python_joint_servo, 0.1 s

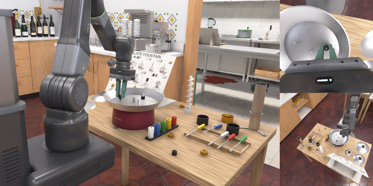R joints -24 26 107 2 55 9, 395 86 882, -14 -4 -99, -24 97 0, 16. Torso joints 399. Base. Camera -366 -697 1219, 72 63 -29, 67 -75 3
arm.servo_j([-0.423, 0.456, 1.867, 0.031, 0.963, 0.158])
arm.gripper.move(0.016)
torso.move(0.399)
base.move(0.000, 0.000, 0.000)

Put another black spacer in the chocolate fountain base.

arm.servo_j([-0.419, 0.482, 1.852, 0.037, 0.985, 0.149])
arm.gripper.move(0.000)
